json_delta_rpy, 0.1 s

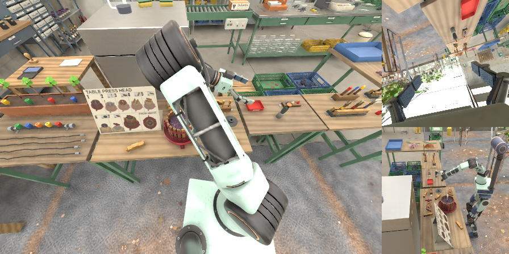R 528 -74 1120, 8 -93 -35, 100 8 3, 138. Base. Camera -9 145 1540, 56 8 -82, 14 -99 0

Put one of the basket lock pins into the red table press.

{"arm": {"position": {"x": 14.2, "y": -4.1, "z": -11.8}, "rotation": {"roll": 5.6, "pitch": -6.5, "yaw": -1.7}}}
